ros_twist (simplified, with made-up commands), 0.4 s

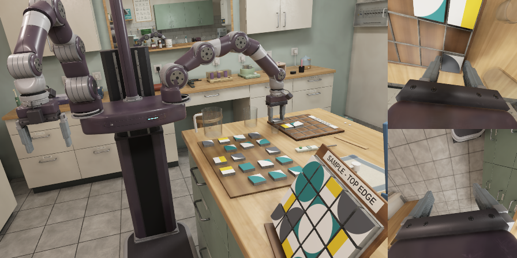R 423 -243 232, 0 0 -100, 0 100 0, 94. L 13 696 31, 1 0 -100, 2 -100 0, 54. Base. Camera 1226 29 515, -92 18 -35, 22 97 -9

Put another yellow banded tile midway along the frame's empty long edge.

right_twist: {linear: {x: 0.000, y: 0.000, z: 0.000}, angular: {x: 0.00, y: 0.00, z: 0.00}}
right_gripper: {position: 0.094}
left_twist: {linear: {x: 0.017, y: 0.011, z: 0.041}, angular: {x: 0.00, y: 0.00, z: -0.27}}
left_gripper: {position: 0.054}
cmd_vel: {linear: {x: 0.000, y: 0.000}, angular: {z: 0.000}}
